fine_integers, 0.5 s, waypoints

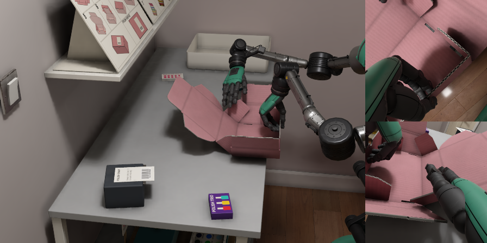R 545 -310 860, -24 29 -92, 49 86 14, 28, tips 56 104 74, 27 143 97, 6 150 106, -17 145 98, -32 104 103. L 446 -128 850, -39 14 -91, -83 36 42, 0, tips 19 -38 123, 22 -53 125, 5 -51 124, -12 -46 120, -28 -50 109. Base. Camera 809 1493 1706, -2 -89 -45, -100 3 -2
54511,-30968,85957,-6907,-27214,-3265,2782,5554,10366,7432,2696,14301,9692,566,14995,10642,-1724,14453,9779,-3194,10359,10254,44587,-12808,84952,15647,-23713,-4952,0,1851,-3842,12347,2242,-5294,12515,483,-5117,12396,-1202,-4604,12018,-2770,-5007,10913,0,0,0

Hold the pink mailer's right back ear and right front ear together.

51319,-29469,83545,-6210,-28158,-3187,2787,5564,10362,7434,2678,14328,9689,559,15235,10250,-1776,14502,9689,-3200,10437,10231,44656,-12715,84582,15578,-23544,-5215,37,1751,-7342,10447,1885,-3300,11519,466,-4278,11985,-1182,-4508,11964,-2766,-5058,10914,3,2,-1
